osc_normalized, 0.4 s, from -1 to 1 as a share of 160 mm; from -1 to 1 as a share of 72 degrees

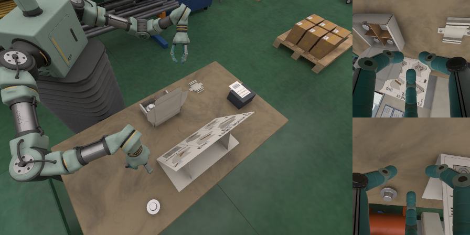R 509 -422 101, 11 -8 -99, 92 40 7, 52, tips 0 -34 147, 30 17 146, -29 17 146. L 599 180 187, 7 -58 -81, 40 76 -51, 28, tips 0 22 146, 19 -11 146, -19 -11 147. Base. Camera 651 -609 846, -3 52 -85, 99 13 4

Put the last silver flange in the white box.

[0.236, -0.489, -0.064, -0.018, -0.021, 0.032, 0.27, 0.000, 0.000, 0.000, 0.000, 0.000, 0.000, 0.000, 0.000, 0.000, 0.000, 0.000, 0.000, 0.000, 0.000, 0.000, 0.60, 0.000, 0.000, 0.000, 0.000, 0.000, 0.000, 0.000, 0.000, 0.000, 0.000, 0.000, 0.000]
